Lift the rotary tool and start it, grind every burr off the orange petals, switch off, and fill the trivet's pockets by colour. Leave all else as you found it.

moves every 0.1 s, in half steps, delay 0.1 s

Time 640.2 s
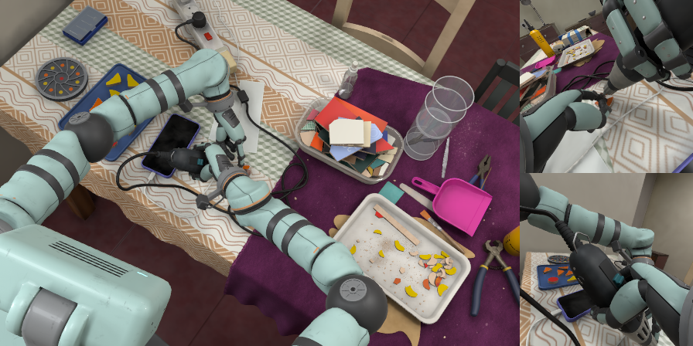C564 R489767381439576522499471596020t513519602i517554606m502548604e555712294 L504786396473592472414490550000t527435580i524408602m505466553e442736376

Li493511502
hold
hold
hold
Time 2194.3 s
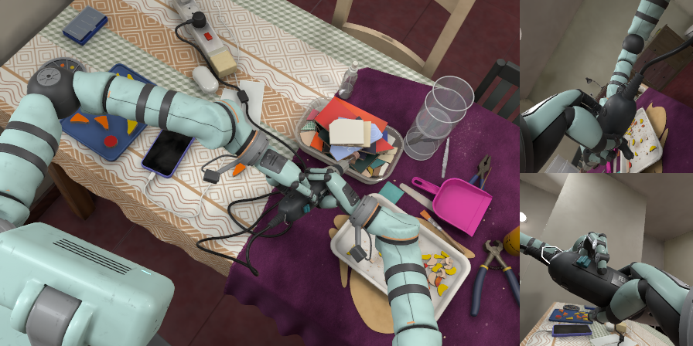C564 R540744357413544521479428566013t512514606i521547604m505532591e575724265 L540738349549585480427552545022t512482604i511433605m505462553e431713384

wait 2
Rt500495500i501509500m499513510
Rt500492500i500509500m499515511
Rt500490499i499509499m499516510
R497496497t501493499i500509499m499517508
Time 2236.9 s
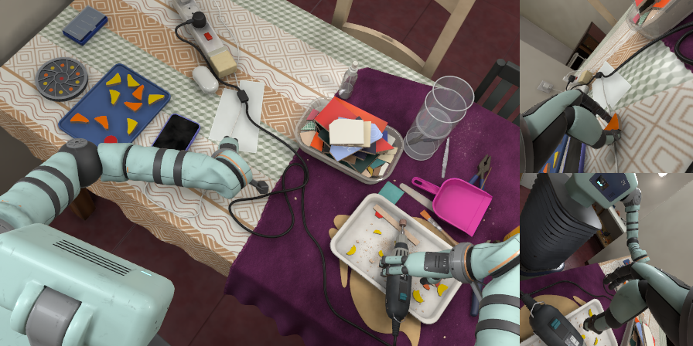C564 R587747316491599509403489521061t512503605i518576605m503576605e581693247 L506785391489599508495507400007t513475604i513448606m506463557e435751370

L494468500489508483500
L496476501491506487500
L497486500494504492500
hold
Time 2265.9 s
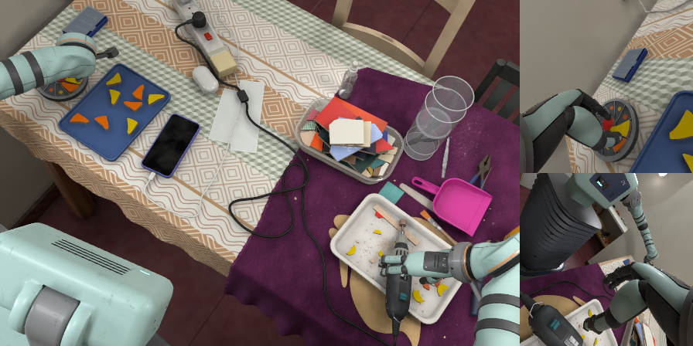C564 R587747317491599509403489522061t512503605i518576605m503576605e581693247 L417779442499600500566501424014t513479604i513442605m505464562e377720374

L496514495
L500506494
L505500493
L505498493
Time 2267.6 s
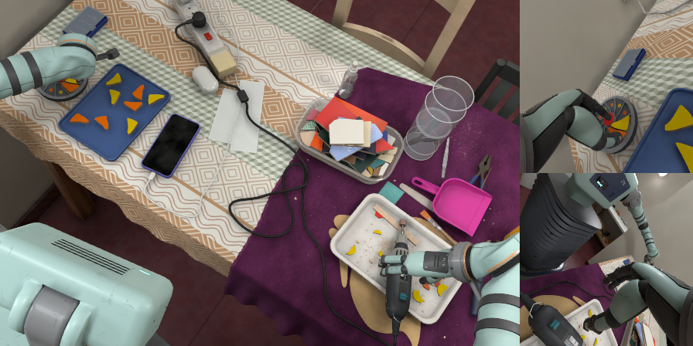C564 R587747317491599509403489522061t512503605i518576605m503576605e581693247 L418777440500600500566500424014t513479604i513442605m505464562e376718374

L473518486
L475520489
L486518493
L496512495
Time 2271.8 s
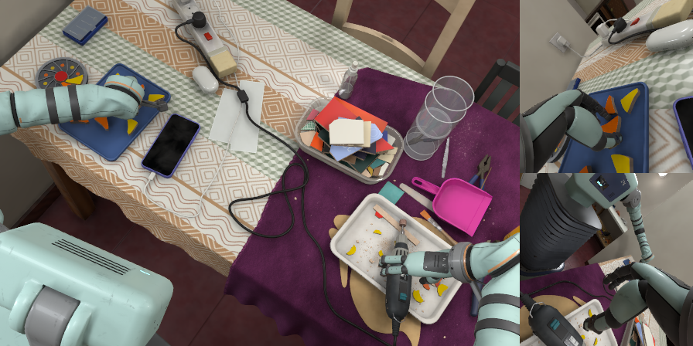C564 R587747317491599509403489522061t512503605i518576605m503576605e581693247 L453786427501600500519499402015t513480604i513442605m505464562e387731377

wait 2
Lt500498500
Lt500496500i500503500
hold
Lt500496500
Lt500496500i500504500
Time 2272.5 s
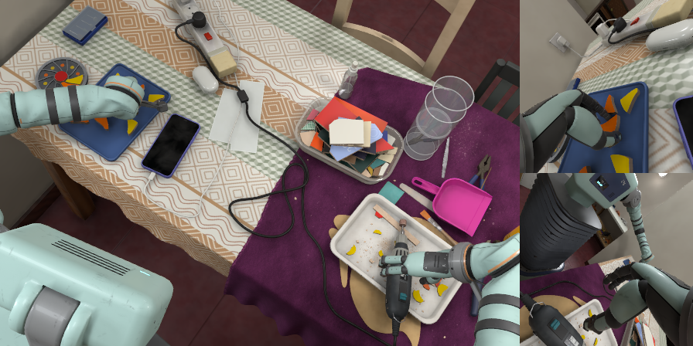C564 R587747317491599509403489522061t512503605i518576605m503576605e581693247 L452786427501600500519500402012t513477604i513442605m505464562e387731377

hold
Lt500499500i500501500
Lt500497499i500504499m500500498
Lm500500497
Lt500495499i501506499
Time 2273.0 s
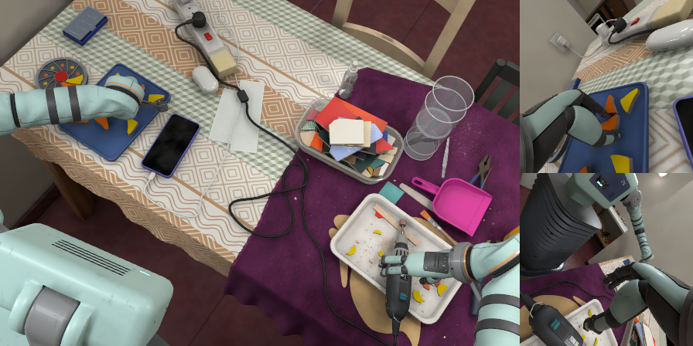C564 R587747317491599509403489522061t512503605i518576605m503576605e581693247 L453786427501600500519500402009t513475605i513443606m505464562e387731377

L497498497t500496499m500500497
hold
Li500506499m500500498
hold
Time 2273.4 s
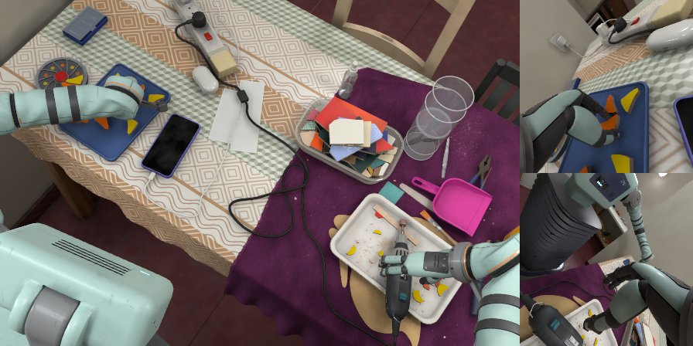C564 R587747317491599509403489522061t512503605i518576605m503576605e581693247 L452786427501600500519500402008t513474604i513443606m505463558e387731377

hold
hold
L499488498
L499476498
L499464498i500504499
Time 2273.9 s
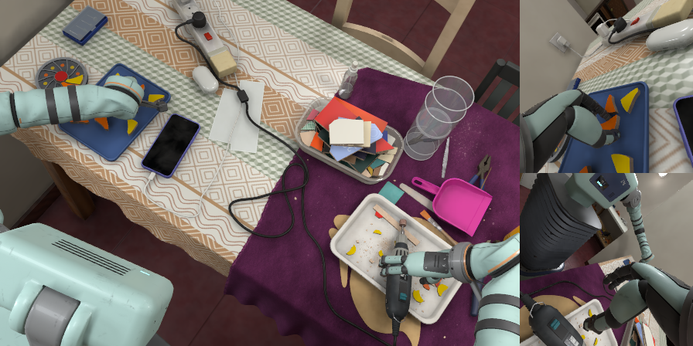C564 R587747317491599509403489522061t512503605i518576605m503576605e581693247 L452785427501600500519500402008t513475604i513444605m505464557e386730377

L499458498
L500470497
Li501504499
hold
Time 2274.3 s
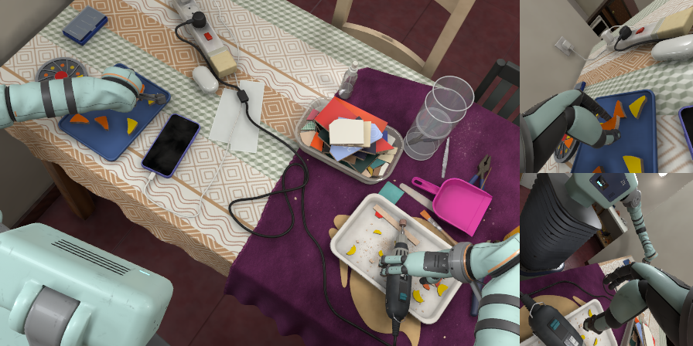C564 R587747316491599509403489522061t512503605i518576605m503576605e581693247 L452779427501600500519500402008t513475604i512444605m505464557e386728377

hold
hold
L488496505501490502500
L475496514501478502500
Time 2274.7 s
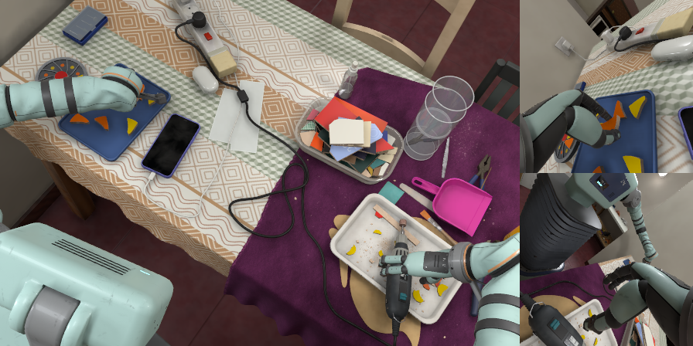C564 R587747317491599509403489522061t512503605i518576605m503576605e581693247 L452779427501600500519499402008t513475604i513444605m505464557e386727377

L460496524500462500500
L449496533500450500500
L443496535501446502500
L442496536501444502500
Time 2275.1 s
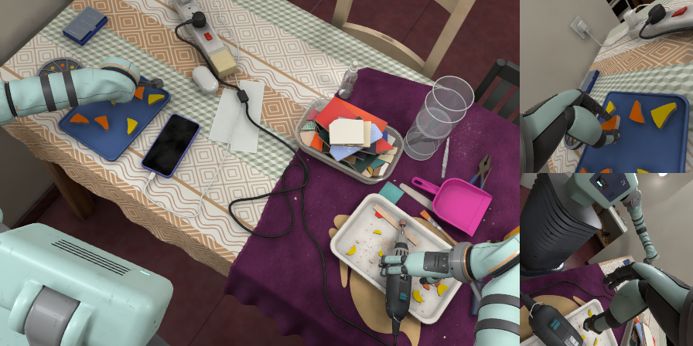C564 R587747317491599509403489522061t512503605i518576605m503576605e581693247 L444779432500600500545500411008t513475604i513444605m505464557e387727378

L442496536501444502500
L440496535501444502500
L440496535501444502500
L443496535501444502500
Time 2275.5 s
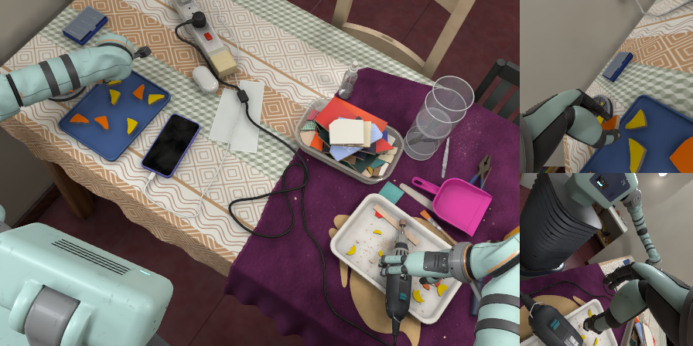C564 R587747317491599509403489522061t512503605i518576605m503576605e581693247 L432779441500600500578500437008t513475604i513444605m505464557e391727379

L448500531501448502500
L455506528503456500500
L470514517503472500500
L485520504501486502500
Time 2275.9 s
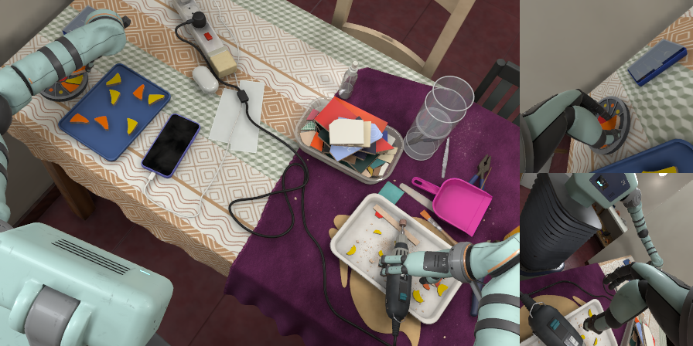C564 R587747317491599509403489522061t512503605i518576605m503576605e581693247 L419780449500600500597500474008t513475604i513444605m505464557e399728382

L494516500
L499510498
hold
hold
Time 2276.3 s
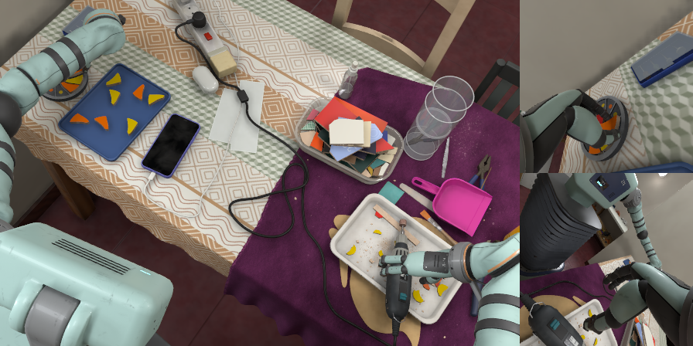C564 R587747317491599509403489522061t512503605i518576605m503576605e581693247 L418784450499600500597501478008t513475604i513444605m505464557e401730382

hold
L499496496
L499498493
hold
hold
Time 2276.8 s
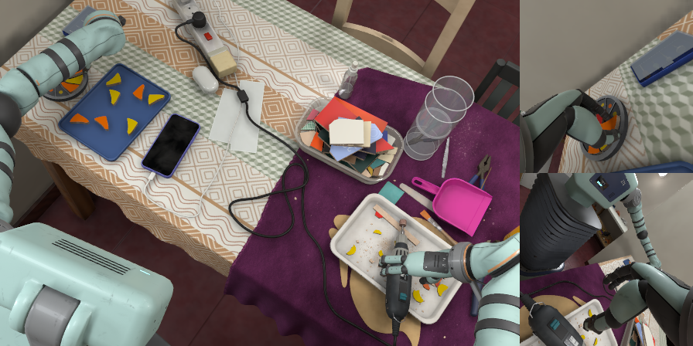C564 R587747317491599509403489522061t512503605i518576605m503576605e581693247 L418784449499600501597501478008t513475604i513444605m505464557e400730381

hold
L499494498
hold
L499496498501500502500
hold
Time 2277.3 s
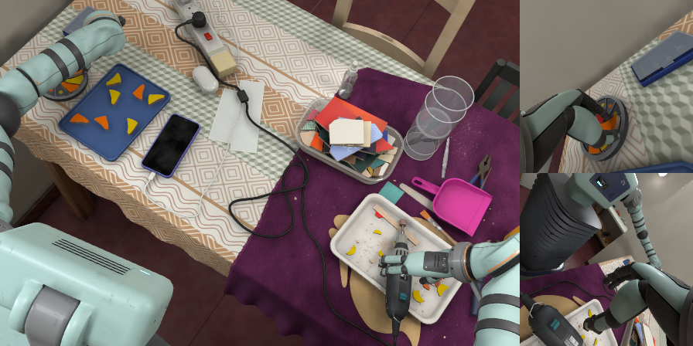C564 R587747317491599509403489522061t512503605i518576605m503576605e581693247 L418784450498600501597502478008t513475604i513444605m505464557e401730381

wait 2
Lt500498500i500502500
Lt500501500i500501500
Li500499500
Lt500502500i500498500
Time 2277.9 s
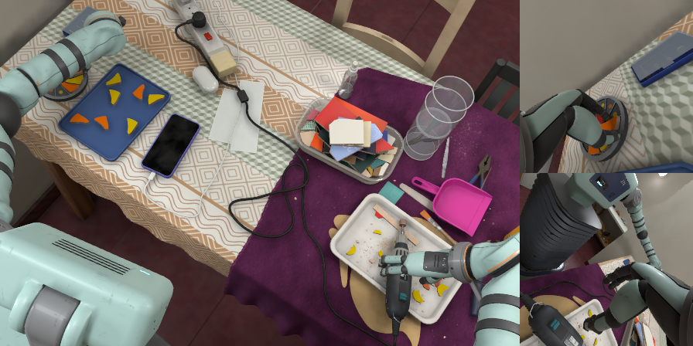C564 R587747317491599509403489522061t512503605i518576605m503576605e581693247 L418784450498600501597502478009t513476605i513444606m505464557e401730381

hold
hold
Lt500502500m500500503
Lm500500504
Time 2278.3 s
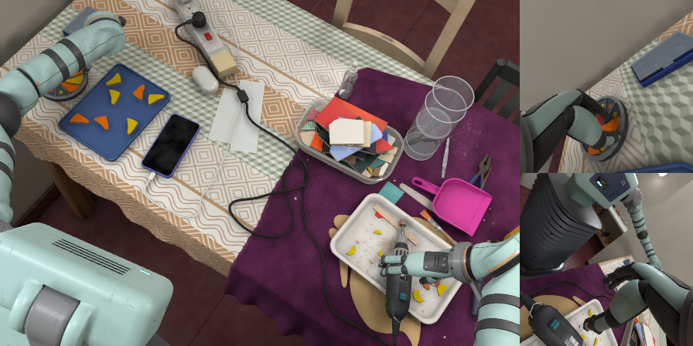C564 R587747317491599509403489522061t512503605i518576605m503576605e581693247 L418784450498600501597502478012t513477604i513442606m505464557e401730381

Li500501500m500500504
hold
hold
Lm500500501
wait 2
L500484497
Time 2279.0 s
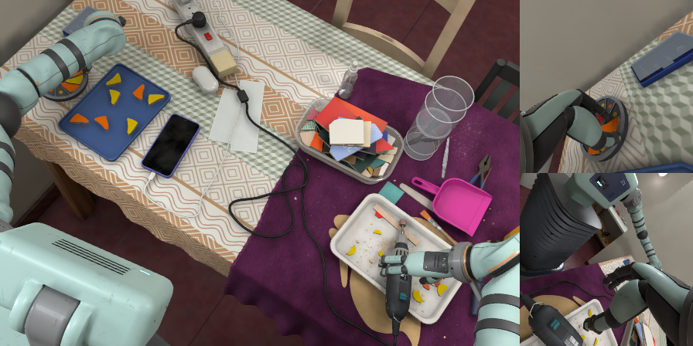C564 R587747317491599509403489522061t512503605i518576605m503576605e581693247 L418784450498600501597502478013t512478604i513443606m506464562e401730381

L500472497
L497462497
L499458496
L499470496
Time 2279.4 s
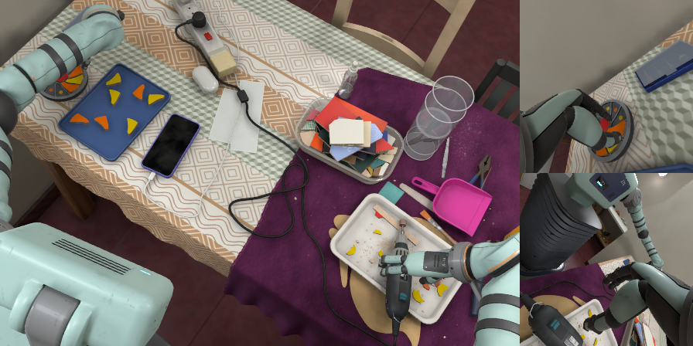C564 R587747317491599509403489522061t512503605i518576605m503576605e581693247 L418777450498600501597502478013t512478604i513443606m506464562e399727382

hold
hold
hold
L503496495500508500500t500502500i499499500
L509496489500518500500
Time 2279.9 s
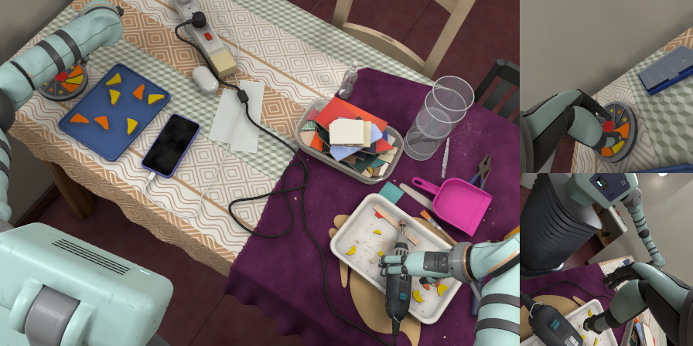C564 R587747317491599509403489522061t512503605i518576605m503576605e581693247 L418776449498600501597502478013t512478604i513443606m506464562e399726382

L516498481500534500500t500501500i500499500
L521498475499548498500
L525498471499554498500
L527498470500556500500
